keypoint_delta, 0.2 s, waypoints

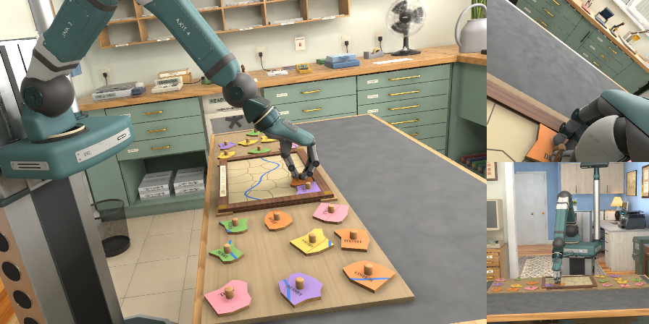R 91 338 820, 1 100 3, 98 0 -22, 4, tips 16 37 124, 24 57 125, 7 56 125. Camera 377, -4 34 94, 99 12 0

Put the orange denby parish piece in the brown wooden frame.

R503501498504500498495500499t500504499i499499499m500498499
